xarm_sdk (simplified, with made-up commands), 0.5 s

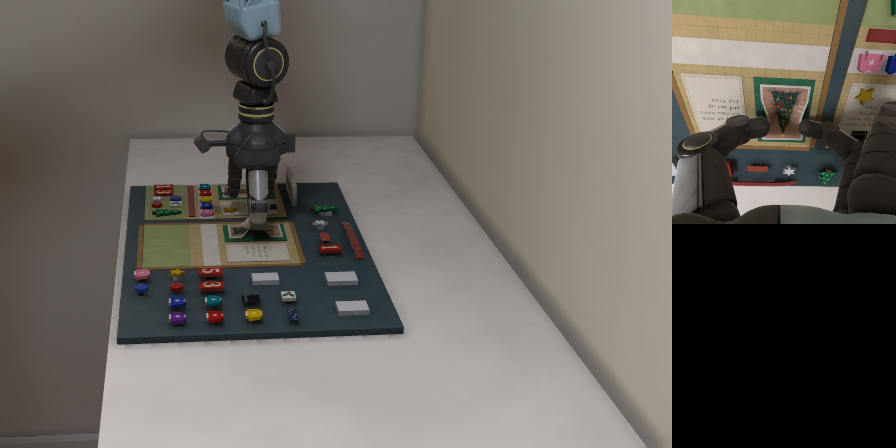R 611 227 888, 0 1 -100, 12 99 1, 34, tips 0 -29 158, 30 122 159, 0 28 160, -30 122 160. Camera 249 -1532 1542, 26 90 -34, 96 -27 3
arm.set_servo_cartesian([611.3, 226.9, 888.4, 179.3, -0.2, 172.8])
arm.set_gripper_position(191)
arm.move_thumb(0.0, -29.4, 157.5)
arm.move_index(30.3, 122.2, 159.3)
arm.move_middle(0.0, 28.2, 160.3)
arm.move_ring(-30.3, 121.9, 159.6)

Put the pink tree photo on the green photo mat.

arm.set_servo_cartesian([611.4, 225.9, 878.8, 179.2, -0.2, 172.8])
arm.set_gripper_position(295)
arm.move_thumb(0.0, -40.4, 164.7)
arm.move_index(30.3, 124.2, 157.3)
arm.move_middle(0.0, 38.6, 167.5)
arm.move_ring(-30.3, 125.0, 156.5)
